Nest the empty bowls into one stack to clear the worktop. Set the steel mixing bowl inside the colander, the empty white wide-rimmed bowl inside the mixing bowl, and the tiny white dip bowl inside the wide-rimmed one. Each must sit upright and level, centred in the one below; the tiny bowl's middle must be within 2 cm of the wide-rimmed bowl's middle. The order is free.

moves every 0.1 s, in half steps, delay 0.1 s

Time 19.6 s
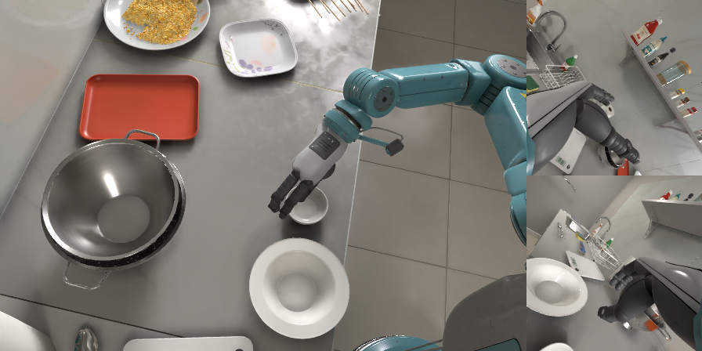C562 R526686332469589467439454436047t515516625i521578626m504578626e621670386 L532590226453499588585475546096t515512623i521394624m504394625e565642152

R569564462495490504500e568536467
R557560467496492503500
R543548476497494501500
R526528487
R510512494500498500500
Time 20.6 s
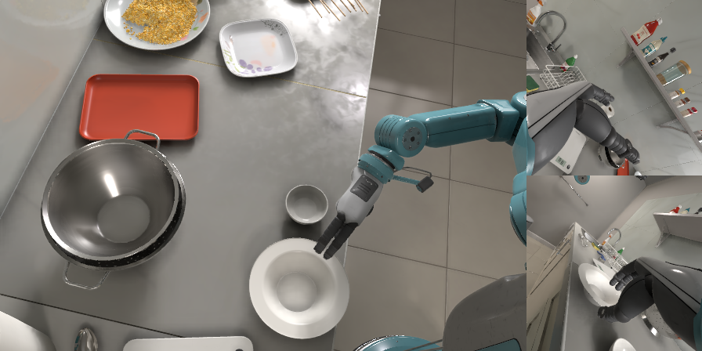C562 R544703322469586461446450432047t515516624i521578626m504578626e639680377 L532590226453499588585475546096t515512623i521394624m504394625e565642152

R488530489
R487536486t500504500i500494500m500494500
R488534484t500504500i500494500m500494500
R489530487t500504500i500494500m500494500
R492522489t500504500i500493500m500494500e487496507
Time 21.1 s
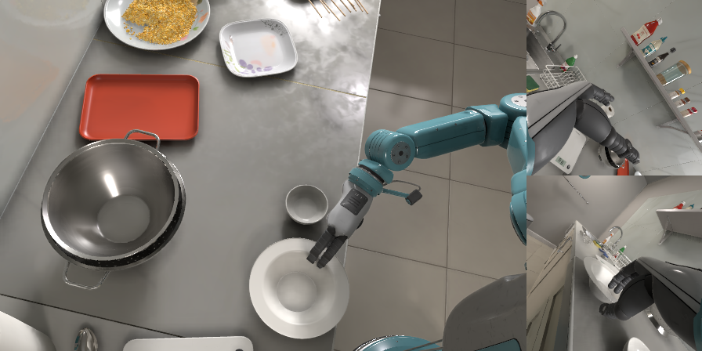C562 R541711319469586461446450432032t515522625i521568626m504569626e635682377 L532590226453499588585475546096t515512623i521394624m504394625e565642152

R495514493t500505500i500493500m500494500e490496506
R497508496t500505500i500493500m500494500
Rt500505500i500493500m500494500
Rt500505499i500499499m500499499
Rt500505500
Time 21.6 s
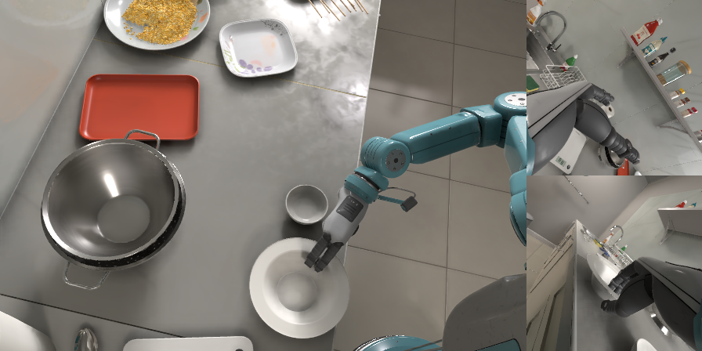C562 R540713318468586461446450432017t516529625i521560626m504561626e633682378 L532590226453499588585475546096t515512623i521394624m504394625e565642152

Rt499505500
Rm500501500
Rt500505500
Rt500505500i500501500
Rt500501500
Rt501511496i499492498m500496499
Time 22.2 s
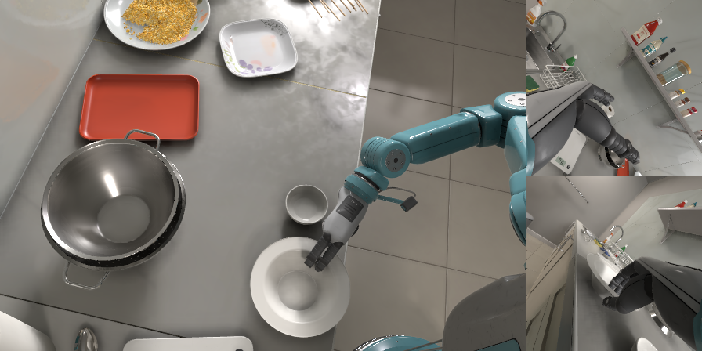C562 R540713318469587461446450432012t515536625i521562625m504563625e633682378 L532590226453499588585475546096t515512623i521394624m504394625e565642152

Rt503523490i499483494m500491496
Rt504531485i499479492m501488495
Rt503525487i499480491
Rt502519491m501488495
Ri498479491
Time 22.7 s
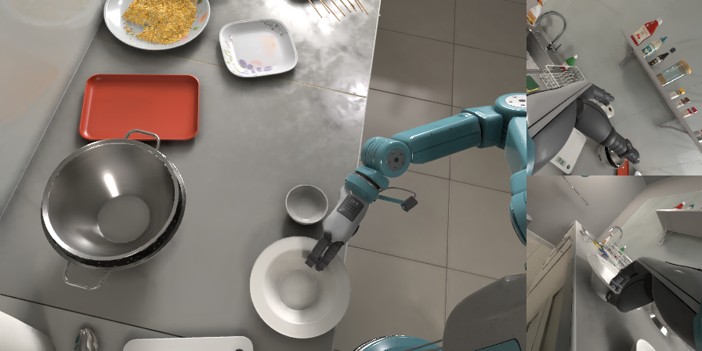C562 R540713317468586460447448433000t517546620i521560625m505561624e634683377 L532590226453499588585475546096t515512623i521394624m504394625e565642152

R501496503t501517492
R501478503504502497500
R499460502505504496500
R497446501502506496500
R493430501501506498500t503519491m500492496
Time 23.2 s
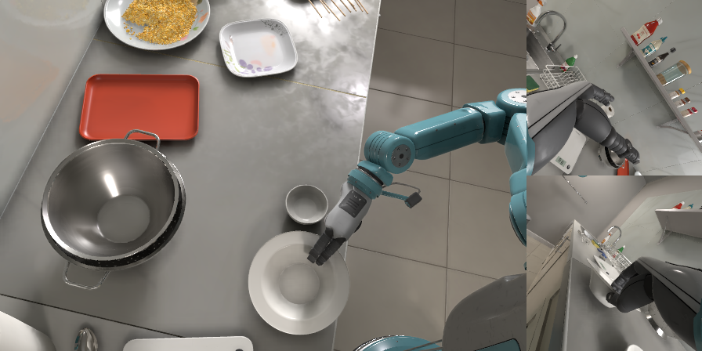C562 R540707318468587461445450433000t515544621i518557624m505558624e634681378 L532590226453499588585475546096t515512623i521394624m504394625e565642152

R485410503501506498500
R476398507500508500500e464464524
R468394508500510500500
R466396508500510500500t502517492i502480490m500491495
R463396509499508502500
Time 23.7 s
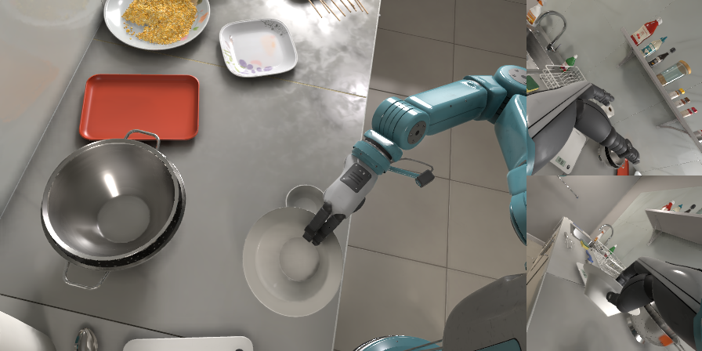C562 R534683319467588465439452437000t515545621i518559625m505558624e626672384 L532590226453499588585475546096t515512623i521394624m504394625e565642152

R456400510499510502500
R446406511500514500500
R434418516500518500500t501516493i503479490
R420432520500522500500
R411450521500526500500
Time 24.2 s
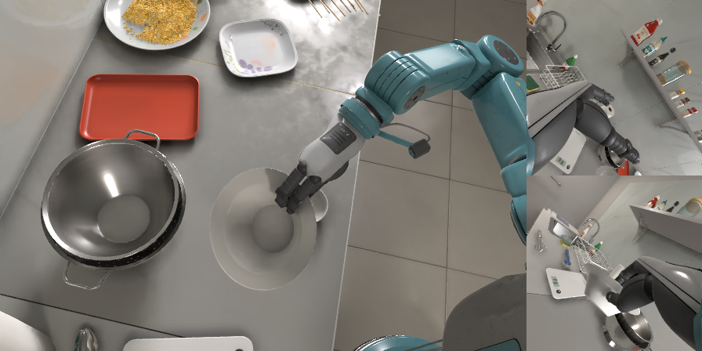C562 R520659323464588469432453444000t516545621i523558625m504558624e609660388 L532590226452499588585475546096t515512623i521394624m504394625e565642152

R403466522500528500500i494485493m500488493
R400480525500530500500t502520491i492491496m500486492
R396488527500532500500
R396494527503532499500t505519491i496487493
R397500525503532499500i498483492e434454475
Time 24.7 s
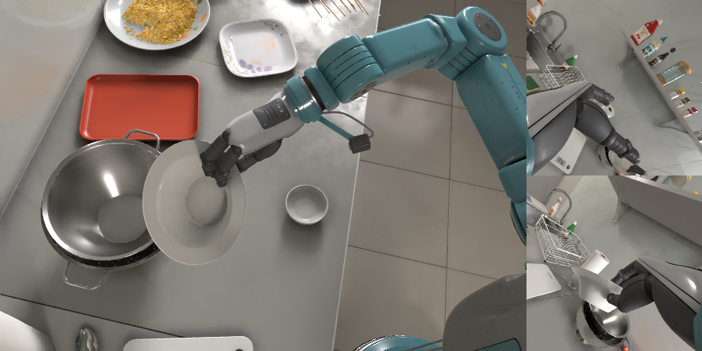C562 R494652329459589480419455464000t513544621i522557625m504560625e592643387 L532590226452499588585475546096t515512623i521394624m504394625e565642152

R398510524502530501500
R401528526502530501500
R416536524502526501500
R438538516502520501500
R465530510502512501500t505517492i496483491
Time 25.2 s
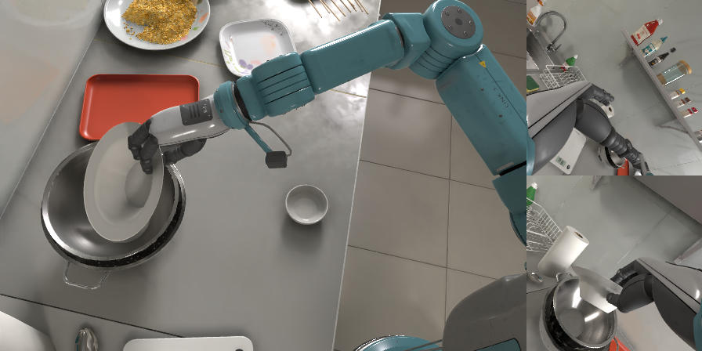C562 R469658335457590492411456485000t514544621i524557625m504560625e576633379 L532590226452499588585475546096t515512623i521394624m504394625e565642152

R485514506
R498504504
hold
hold
hold
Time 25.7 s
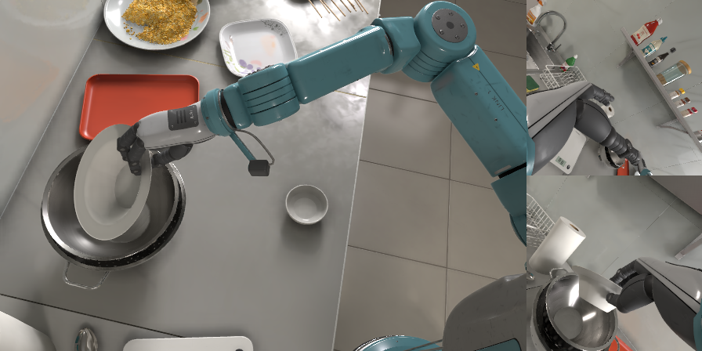C562 R466661336457590494411456487000t514544621i525556624m505560625e572633377 L532590226453499588585475546096t515512623i521394624m504394625e565642152

hold
R499520502495504497500
R500544504490510492500t506517492m500487492e496502498
R499564506490512490500e491500495
R502568505490512490500e489500494
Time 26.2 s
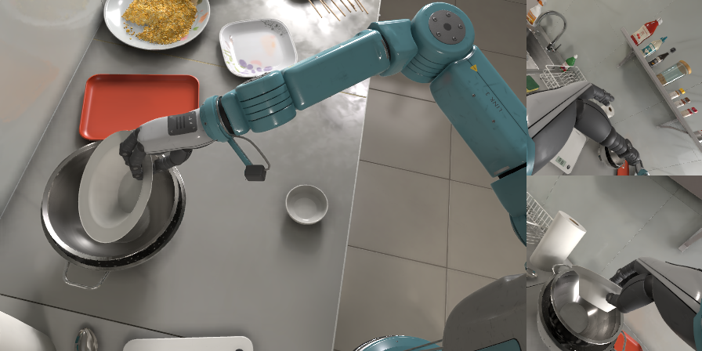C562 R466667337460591492409460493000t515543621i525556624m504560624e572633377 L532590226453499588585475546096t515512623i521394624m504394625e565642152

R505568503490510492500e491502495
R508558502e496502498
R508540502498502499500t506518492i495483491
R506524501
R504510500
